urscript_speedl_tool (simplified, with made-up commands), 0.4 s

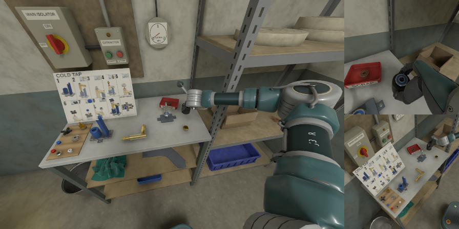R 87 444 566, -37 86 34, 69 0 73, 46, tips 15 16 124, 24 76 125, 6 78 125, -10 41 57, -21 41 52. Camera 524, 0 67 74, 100 0 0

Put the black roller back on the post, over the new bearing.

speedl(in_tool([0.160, -0.096, -0.131, 0.17, 0.00, -0.28]), a=5)
rq_move(172)
set_thumb([0.001, 0.003, 0.000])
set_index([0.000, 0.000, 0.000])
set_middle([0.000, 0.000, 0.000])
set_ring([-0.001, 0.003, -0.002])
set_little([0.000, 0.001, -0.002])
